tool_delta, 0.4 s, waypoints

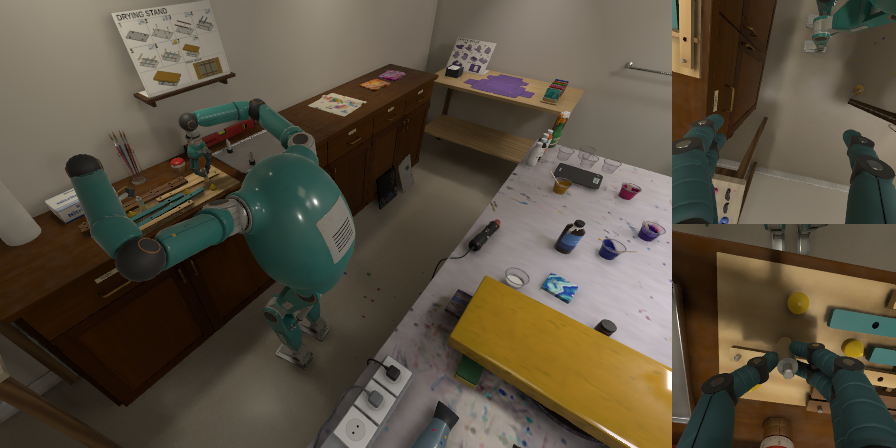R -583 798 1223, 0 100 0, -46 0 -89, 9, tips 0 -13 144, 12 14 146, -12 13 145. L -609 664 671, -1 100 0, 89 1 -46, 126, tips 0 75 145, 12 -74 146, -12 -74 147. Base. Camera 1007, 0 67 74, 100 0 0

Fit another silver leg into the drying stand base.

R504484429500500500491t500512495i500488495m500490496 L500500500i500500500 B500500500
